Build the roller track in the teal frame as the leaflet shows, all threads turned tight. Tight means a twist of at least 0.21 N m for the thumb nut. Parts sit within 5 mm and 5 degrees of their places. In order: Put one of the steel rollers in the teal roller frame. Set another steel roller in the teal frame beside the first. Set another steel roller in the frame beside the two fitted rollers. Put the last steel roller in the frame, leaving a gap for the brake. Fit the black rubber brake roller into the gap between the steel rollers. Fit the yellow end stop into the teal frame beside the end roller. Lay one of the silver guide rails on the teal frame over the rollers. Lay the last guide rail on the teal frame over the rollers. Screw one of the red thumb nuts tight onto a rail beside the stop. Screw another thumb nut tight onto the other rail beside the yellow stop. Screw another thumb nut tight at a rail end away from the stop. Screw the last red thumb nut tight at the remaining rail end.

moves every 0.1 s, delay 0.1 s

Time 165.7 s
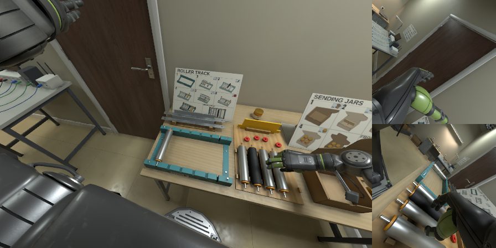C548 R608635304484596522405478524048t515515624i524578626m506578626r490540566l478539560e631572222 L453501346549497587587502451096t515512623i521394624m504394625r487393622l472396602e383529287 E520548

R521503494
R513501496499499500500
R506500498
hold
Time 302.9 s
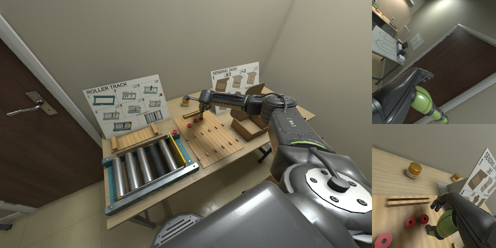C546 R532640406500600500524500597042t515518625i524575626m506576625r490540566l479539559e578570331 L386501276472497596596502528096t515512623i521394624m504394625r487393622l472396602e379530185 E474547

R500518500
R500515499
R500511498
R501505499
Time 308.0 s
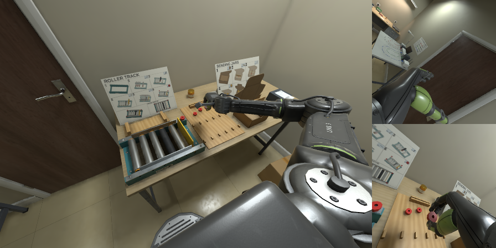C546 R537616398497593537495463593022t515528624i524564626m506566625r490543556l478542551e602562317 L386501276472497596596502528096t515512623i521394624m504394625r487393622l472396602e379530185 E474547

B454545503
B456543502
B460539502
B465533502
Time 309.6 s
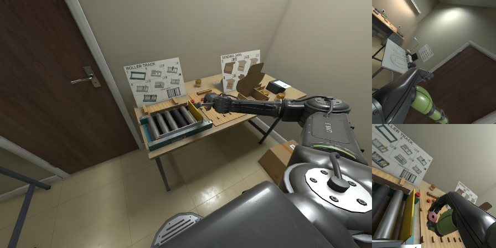C546 R537616398497593537495463593022t515528624i524564626m506566625r490543556l478542551e602562318 L386501276472497596596502528096t515512623i521394624m504394625r487393622l472396602e379530186 E474547

hold
R502503497497498499500
R503507495493495498500
R506511493490492497500
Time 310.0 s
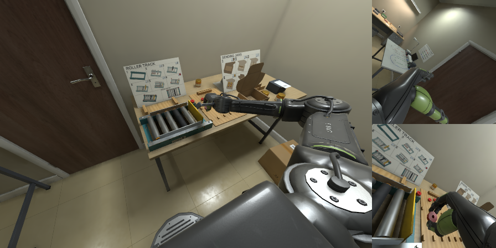C546 R537619397497595532492468594022t515528624i524564626m506566625r490543556l478542551e603562317 L386501276472497596596502528096t515512623i521394624m504394625r487393622l472396602e379529185 E474547

R507514492488490497500
R507516491487490497500
R507516491487490496500
R506514493488491497500
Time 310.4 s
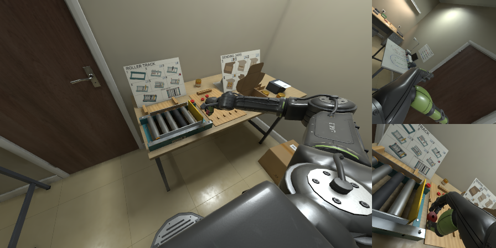C546 R540626393498599513476487596022t515528624i524564626m506566625r490543556l478542551e603560317 L386501276472497596596502528096t515512623i521394624m504394625r487393622l472396602e379529185 E474547

R504512494490492498500
R503508495493494498500
R503504496496496498500t503515496i498491497m499492497
R501502497497498499500
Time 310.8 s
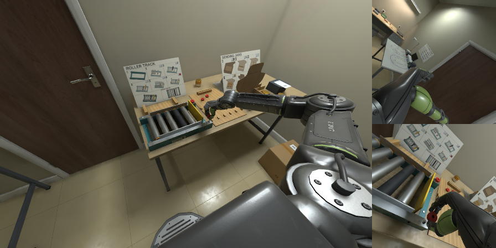C546 R541630390500600501467499594022t515528624i524564626m506566625r490543556l478542551e603560317 L386501276472497596596502528096t515512623i521394624m504394625r487393622l472396602e379529185 E474547

hold
hold
R501499499
hold
hold
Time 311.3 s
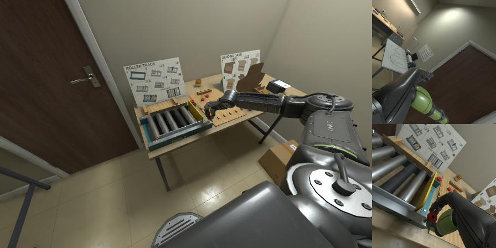C546 R541631390500600500467500594022t516528624i524564625m505565625r490543556l478542551e602560318 L386501276472497596596502528096t515512623i521394624m504394625r487393622l472396602e379529185 E474547

R499501495
R498504492
R499505493t500516496m500494498
R500503496
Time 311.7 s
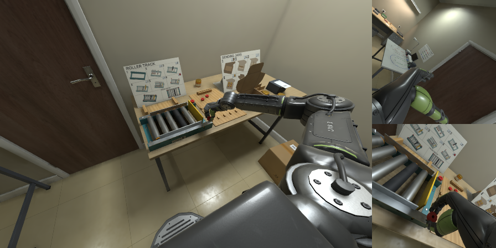C546 R541632388500600500467500594022t516528624i524564625m505565625r490543556l478542551e603561317 L386501276472497596596502528096t515512623i521394624m504394625r487393622l472396602e379529185 E474547

R500502499
R500502500
R501502500
R501501500
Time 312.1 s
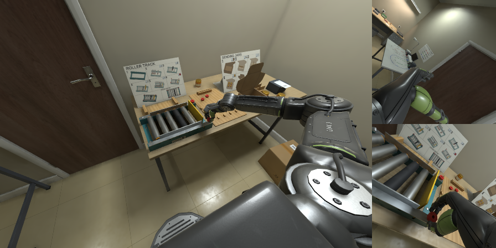C546 R541634388500600500467500594022t515528625i524564625m505566625r490543556l478542551e603561317 L386501276472497596596502528096t515512623i521394624m504394625r487393622l472396602e379529185 E474547

R501500501
R501501500
R500501499
hold
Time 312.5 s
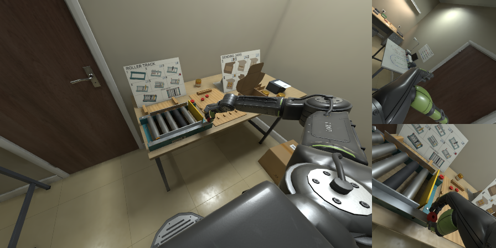C546 R541635389500600500467500594022t515528625i524564625m505566625r490543556l478542551e602561317 L386501276472497596596502528096t515512623i521394624m504394625r487393622l472396602e379529185 E474547

R500500499
hold
R500499498
hold
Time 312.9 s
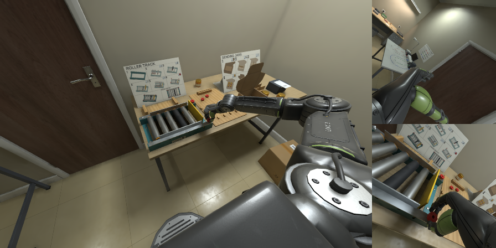C546 R541635389500600500467500594022t515528625i524564625m505566625r490543556l478542551e602561318 L386501276472497596596502528096t515512623i521394624m504394625r487393622l472396602e379529185 E474547

hold
hold
hold
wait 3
R499499499500508500500
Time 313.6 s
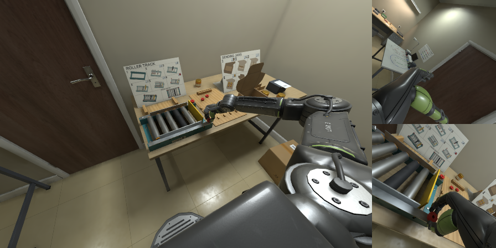C546 R541635389500600500467500594022t515528625i524564625m505566625r490543556l478542551e602561317 L386501276472497596596502528096t515512623i521394624m504394625r487393622l472396602e379529185 E474547

R499500499500516500500
R499501499500519500500
R500502499500520500500
R500501499500520500500t501514496m500491497e491502507
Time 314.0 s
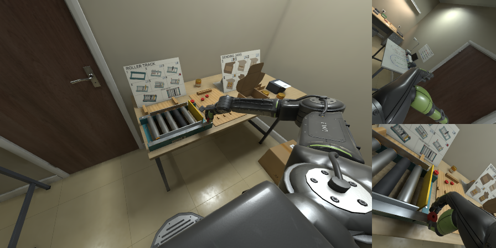C546 R541636389500600500492500600021t514529624i524564625m505567625r490543556l478542551e600563319 L386501276472497596596502528096t515512623i521394624m504394625r487393622l472396602e379529185 E474547

R500501499500518500500
R500501498500511500500
R501501498
hold
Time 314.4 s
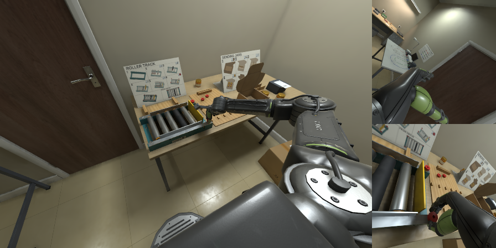C546 R541636389500600501510499600021t513529624i523564625m506567625r490543556l478542551e598564321 L386501276472497596596502528096t515512623i521394624m504394625r487393622l472396602e379529185 E474547

Rt504514496i499492498
Rt503511497i499494499m500493498
Rt501504499i500498499m500498499
Rt499499500i500501500m500501500
